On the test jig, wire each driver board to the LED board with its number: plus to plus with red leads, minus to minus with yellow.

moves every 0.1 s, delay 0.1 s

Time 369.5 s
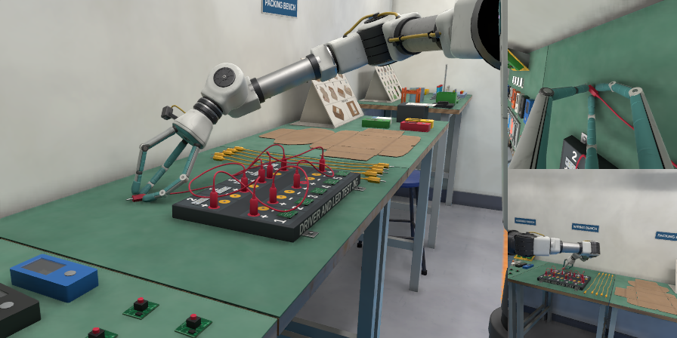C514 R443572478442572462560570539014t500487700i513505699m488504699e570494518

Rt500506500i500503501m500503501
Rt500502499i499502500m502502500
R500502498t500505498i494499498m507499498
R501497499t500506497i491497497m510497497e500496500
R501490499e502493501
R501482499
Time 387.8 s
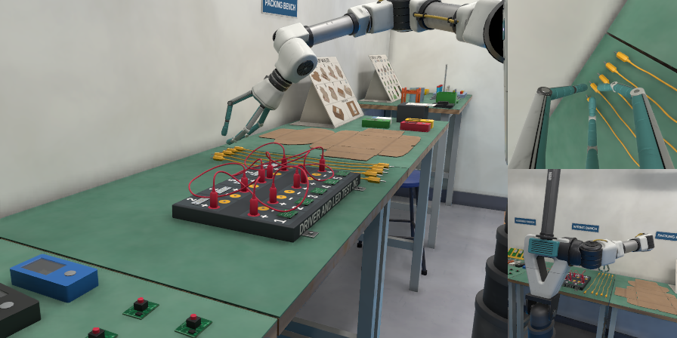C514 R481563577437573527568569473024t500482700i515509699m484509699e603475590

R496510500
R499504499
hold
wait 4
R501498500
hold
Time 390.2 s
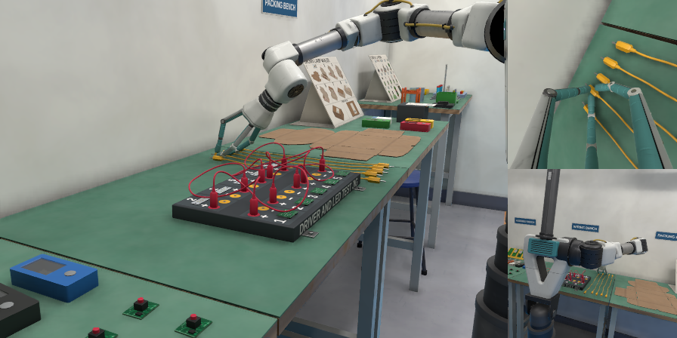C514 R476572577438572532563570466010t500490699i512504699m490503698e594481587

R500490499m509498498
R500482499e502491500
R501477499i493498498e503488500
R501479498t500503499i492498497m508498497
R501484499t500504499i491497497m509497497
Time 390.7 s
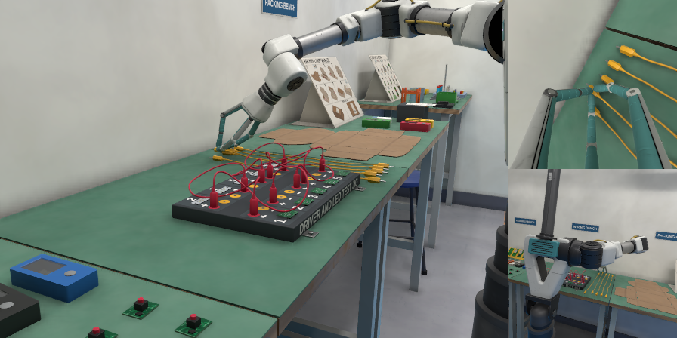C514 R476566577438572532563570466004t500495697i510503698m491503698e595477587

R501491499t500504498i489496496m511496496
Rt500505498m511495495
Ri489496496m512495495
hold
hold
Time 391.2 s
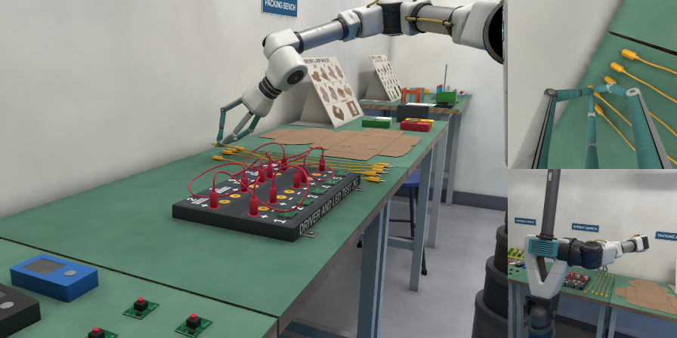C514 R476564577438572532563570466002t500497697i509503698m492503698e596476587

R503486496503498498500
R506473493506495496500
R511462489510491494500
R515461486513488493500e509473498
R520464482515486492500
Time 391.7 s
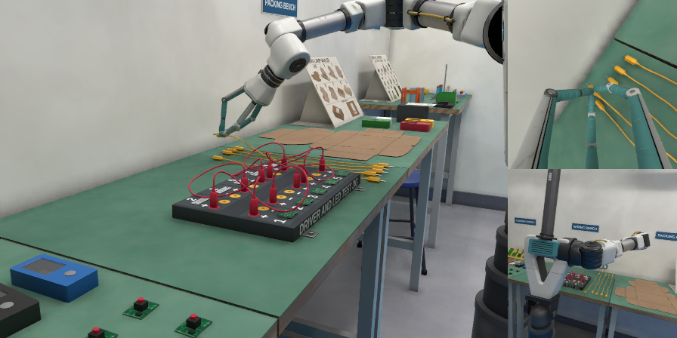C514 R479553574440572534570568480002t500497697i509503698m492503698e598469587

R524469478516486491500i488496496
R529477474516486490500
R531484473515486490500
R533490472515486490500e504483495
R534494471515486490500e502483494
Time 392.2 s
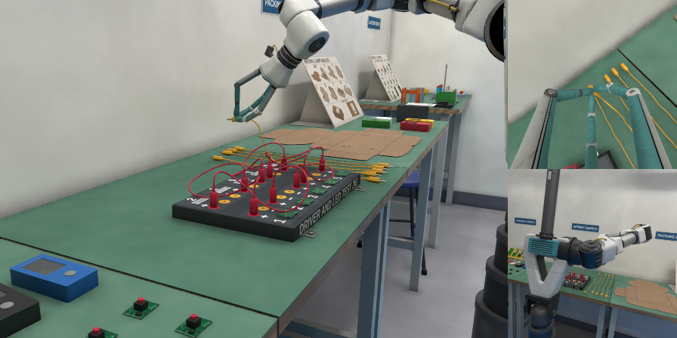C514 R492543564442572538580558512002t500497697i509503698m492503698e601459585

R534497470515486490500e499483492
R534498470515486489500e497482491
R535498470515486489500e495483490
R534499470515486489500e493483489
R534500470514486489500e491485487
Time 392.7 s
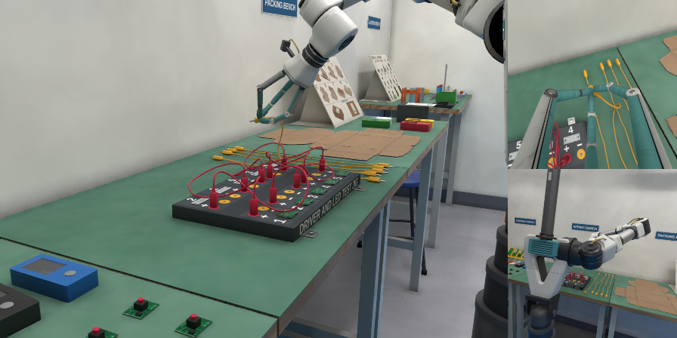C514 R507543551445572542582538542002t500497697i509503698m492503698e599450580

R534499470514486489500e490483485
R535499470514486489500e488483483
R535499470514486489500i488497496e486481480
R534499469514486488500
R534499470514486488500
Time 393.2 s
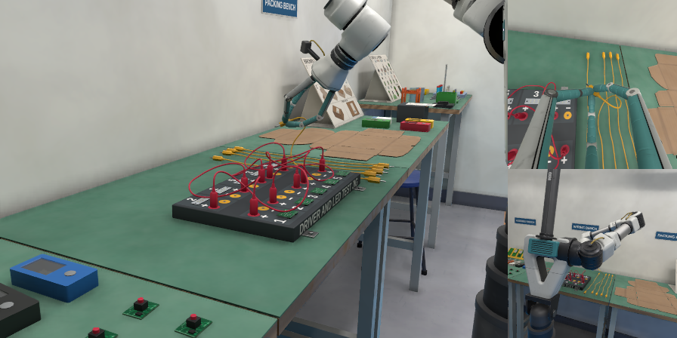C514 R523543538447572546574513566002t500497697i509503698m492503698e593441571

R534499470513487488500
R534499470513487488500
R534499470513486488500m512496496e478484466
R534499469514486487500
R532499468514486487500
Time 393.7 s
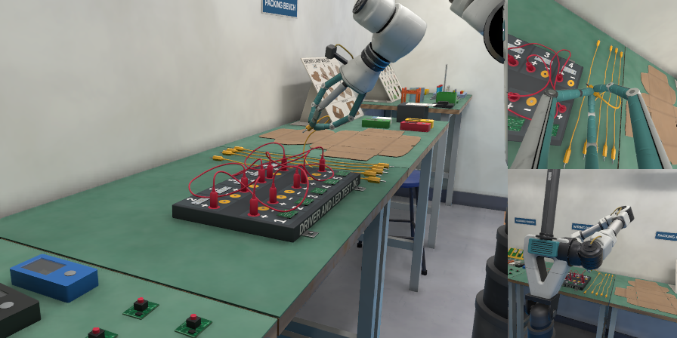C514 R538543525450571550558485580002t500497697i509503698m491503698e581434556

R528499465513486487500m512496495
R521500461513486487500
R513500458512486487500
R501500456512487487500e475499449
R492499456512487487500
